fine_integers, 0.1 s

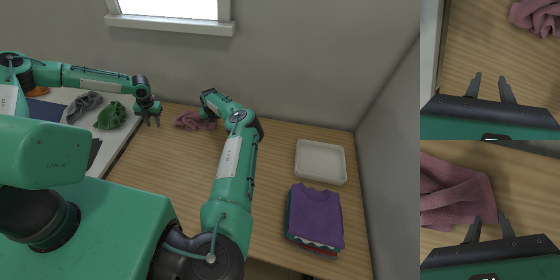R 781 -26 27, 13 6 -99, 37 -93 0, 36. L 606 194 153, 0 0 -100, 17 -99 0, 36. Base. Camera 16 -287 871, 60 22 -77, 28 -96 -5
78120,-2630,2676,-30492,-5858,-2228,3649,60579,19382,15321,-31274,-2673,20,3624,0,0,0

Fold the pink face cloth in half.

78098,-2849,2043,-30544,-5623,-2094,3649,60493,19333,15317,-31274,-2673,22,3624,1,-7,0
